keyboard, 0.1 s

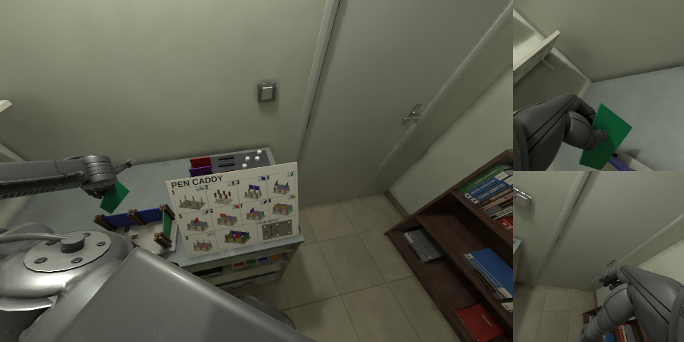R 429 114 254, 0 100 0, 39 0 92, 81, tips 13 -10 103, 18 89 104, 3 90 105, -11 90 102, -24 88 86. L -491 483 333, -9 99 4, 90 10 -41, 0, tips 12 -34 103, 17 -45 105, 2 -43 105, -10 -41 102, -24 -41 92. Base. Head 23 49. Camera 677, 0 75 66, 100 0 0

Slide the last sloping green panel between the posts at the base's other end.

L> a10 r3 s15 q4
